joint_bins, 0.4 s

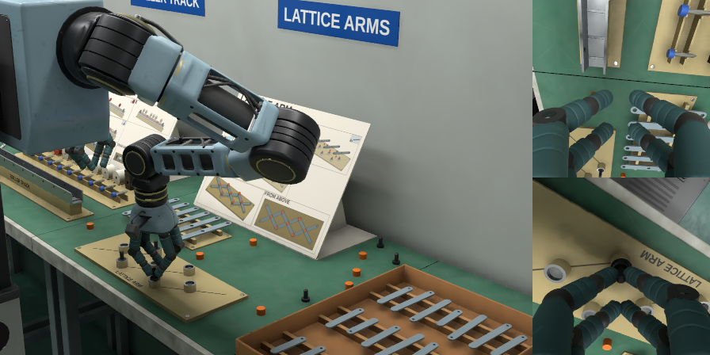R joints 56 34 -111 129 36 -78 -14, 230 -63 46, 9 6 -99, -50 87 0, 3, tips 19 -10 131, 19 9 132, -19 6 131, -19 -7 130. L joints 77 93 -104 127 -100 63 39, 326 336 131, 1 -14 -99, 100 9 0, 14, tips 19 15 131, 19 -15 131, -19 -15 131, -19 15 131. Torso joints 792. Base. Camera -491 -1167 662, 63 70 -32, 74 -67 1

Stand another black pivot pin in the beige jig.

128 128 128 127 127 129 128 0 128 128 128 128 128 128 128 128 128 128 128 128 128 128 128 128 128 128 128 34 128 128 128 128 128 128 128 128 128 128 128 128 128 128 128 128
